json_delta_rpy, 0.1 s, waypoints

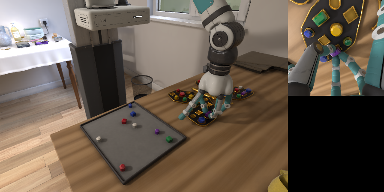R 676 75 28, 0 0 -100, 100 1 0, 13, tips 0 -15 147, 109 -35 133, 8 12 146, -8 12 146, -105 -34 136. Camera 931 -385 385, -70 50 -52, 59 81 -2

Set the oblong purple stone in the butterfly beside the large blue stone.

{"arm": {"position": {"x": 0.5, "y": 0.8, "z": -3.3}, "rotation": {"roll": -0.4, "pitch": -0.1, "yaw": -0.2}, "grip": 0.07, "thumb": {"thumb_x": 0.0, "thumb_y": 1.2, "thumb_z": -0.8}, "index": {"index_x": -0.3, "index_y": 0.1, "index_z": 0.3}, "middle": {"middle_x": -0.5, "middle_y": -0.7, "middle_z": -0.3}, "ring": {"ring_x": 0.5, "ring_y": -0.6, "ring_z": -0.3}, "little": {"little_x": -4.0, "little_y": -1.3, "little_z": -4.4}}}
